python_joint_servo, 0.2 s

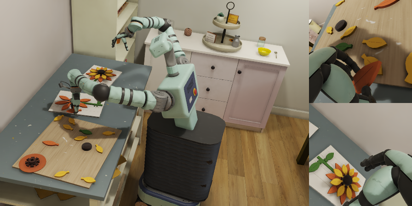R joints 146 68 -82 107 -118 108 -144, 516 -112 299, 0 0 -100, 100 0 0, 81, tips 13 -10 103, 18 89 104, 3 90 105. L joints 116 63 -98 79 -135 138 -55, 597 329 49, 19 4 -98, 74 -67 11, 17, tips 14 -18 90, 14 -59 92, 5 -37 57. Torso joints 102. Base. Camera -250 1630 1173, 23 -80 -56, -94 -34 10
right.servo_j([2.555, 1.193, -1.440, 1.863, -2.056, 1.880, -2.516])
right.gripper.move(0.081)
right.move_thumb(0.013, -0.010, 0.103)
right.move_index(0.018, 0.089, 0.104)
right.move_middle(0.003, 0.090, 0.105)
left.servo_j([2.016, 1.103, -1.715, 1.377, -2.349, 2.403, -0.959])
left.gripper.move(0.017)
left.move_thumb(0.014, -0.018, 0.090)
left.move_index(0.014, -0.059, 0.092)
left.move_middle(0.005, -0.037, 0.057)
torso.move(0.102)
base.move(0.000, 0.000, 0.000)

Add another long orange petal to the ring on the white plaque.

left.servo_j([2.044, 1.054, -1.742, 1.379, -2.367, 2.362, -1.040])
left.gripper.move(0.014)
left.move_thumb(0.014, -0.019, 0.090)
left.move_index(0.014, -0.056, 0.090)
base.move(0.000, 0.000, 0.001)
